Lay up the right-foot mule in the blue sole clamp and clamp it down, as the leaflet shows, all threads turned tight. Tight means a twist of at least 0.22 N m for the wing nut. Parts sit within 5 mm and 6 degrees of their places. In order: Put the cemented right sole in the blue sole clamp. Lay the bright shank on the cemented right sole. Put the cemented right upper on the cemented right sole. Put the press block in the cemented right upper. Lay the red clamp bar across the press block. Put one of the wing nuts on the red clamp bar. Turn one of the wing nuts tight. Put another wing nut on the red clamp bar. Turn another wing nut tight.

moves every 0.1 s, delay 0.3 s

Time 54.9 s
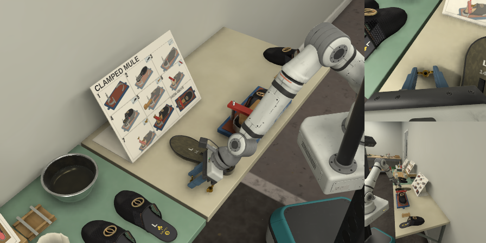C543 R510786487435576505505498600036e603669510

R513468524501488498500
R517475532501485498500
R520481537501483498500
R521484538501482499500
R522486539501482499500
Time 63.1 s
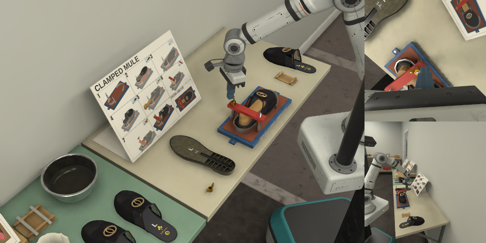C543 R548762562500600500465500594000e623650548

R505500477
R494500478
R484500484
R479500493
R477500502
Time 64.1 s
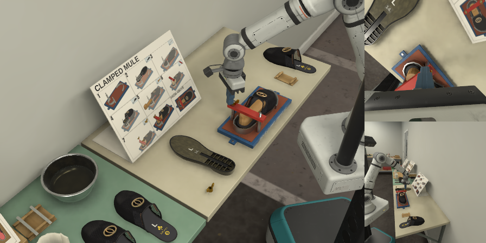C543 R545762556501600500465500594000e622650545

R523500504
R523500494
R517500485
R507500479
R498500477
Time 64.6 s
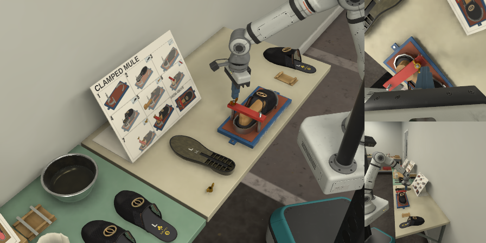C543 R552762562500600500465500594000e626649548

R487500481
R480500488
R477500499
R479500509
R487500519
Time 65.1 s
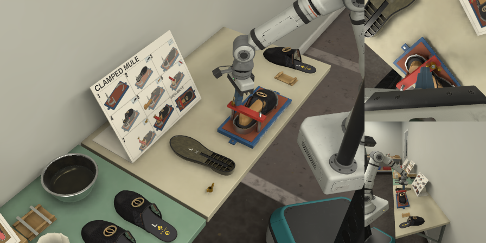C543 R552762553500600501465500594000e628648545

R495500523
R506500522
R515500517
R521500507
R524500498
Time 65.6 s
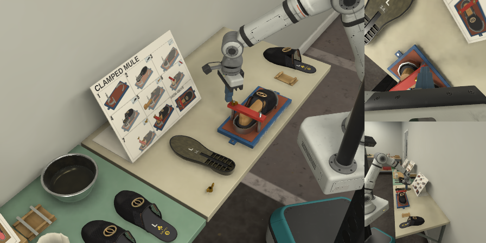C543 R545762560500600500465500594000e621651547

R520500487
R512500480
R501500477
R490500479
R482501487
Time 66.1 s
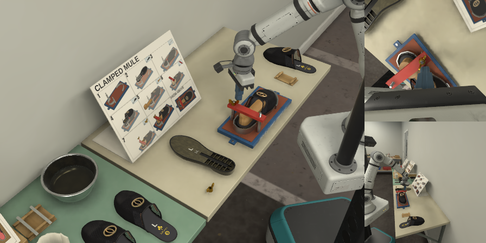C543 R555762558500600500465500594000e629647546

R477500496
R478500506
R483500515
R493500521
R502500524
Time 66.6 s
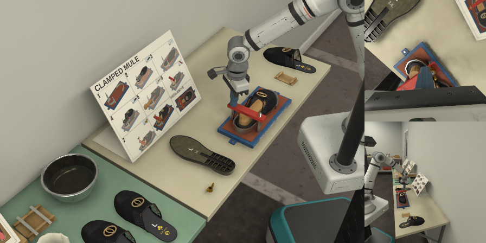C543 R547762553501600501465500594000e624649544

R513500519
R520500511
R523500501
R522500492
R514500485
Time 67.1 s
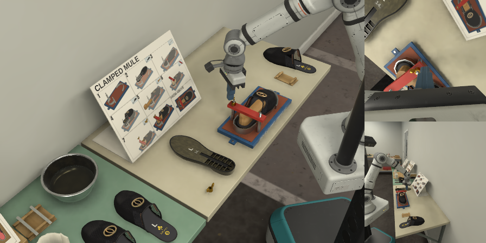C543 R549763563500600500465500594000e624650548

R507500483
R500499485
R497500487
R495500491
R494500493
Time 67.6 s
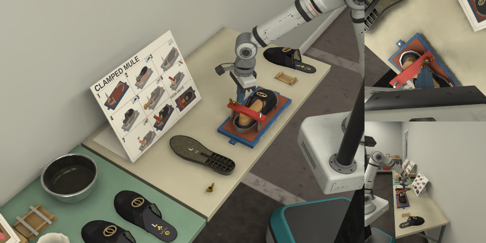C543 R555763557500600501465499594000e629647546

hold
R493499497
hold
hold
R499493500
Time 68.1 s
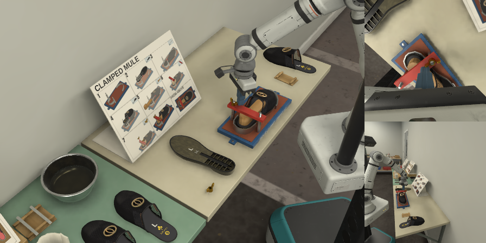C543 R555763555501600501465500594000e628648545

R503487501
R499488490498497505500
R491496475496494508538
R484506462495492510500
R481513454495491512500
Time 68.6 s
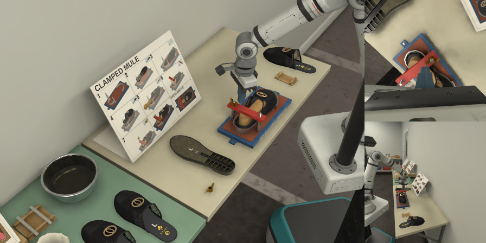C543 R556760555500600500464500593000e631647545

R481515452494490513500
R481515451493490513500
R480515451492490512500
R480515451492490511500
R482514454492490511500
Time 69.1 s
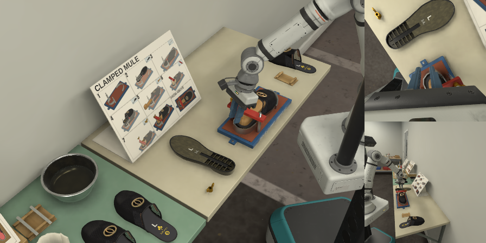C543 R546765529478597488448499585029e629647539

R484512458492491510500
R486510463493492509500
R486509466493493508500
R487509467493493507500
R488509468493494507500
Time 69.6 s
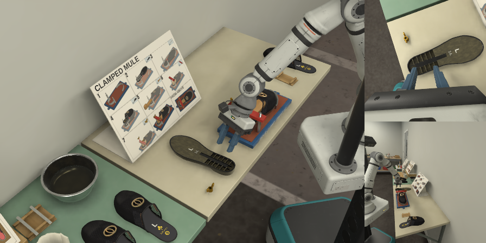C543 R538772508466590472435499576038e622651534

R488509468493494506500
R488508468493493506500
R489507471494494506500
R492506478495495505500
R496503488
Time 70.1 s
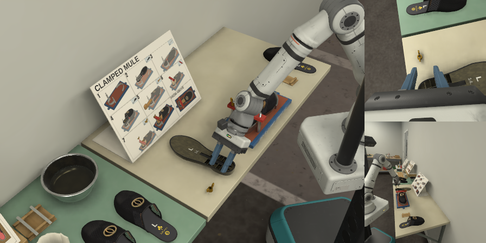C543 R531778490460581457427500568038e613656529

R498500496
hold
hold
R497507497
R494514493
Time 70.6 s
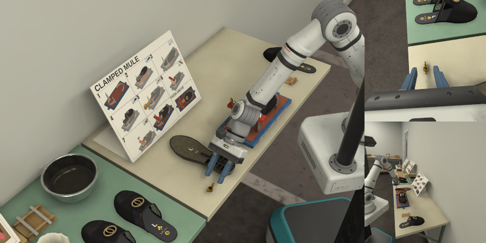C543 R528780482459577451423500564038e608660525

R493515492
R495512495
R497510497
R498510497
R499506498
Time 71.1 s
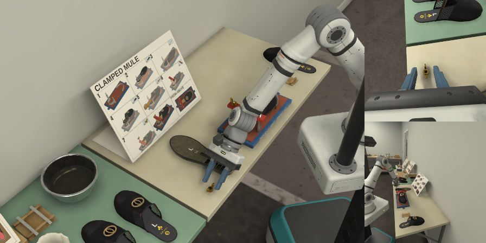C543 R526785479459577451423500564038e604664523

hold
hold
R500500500500500500462
hold
hold
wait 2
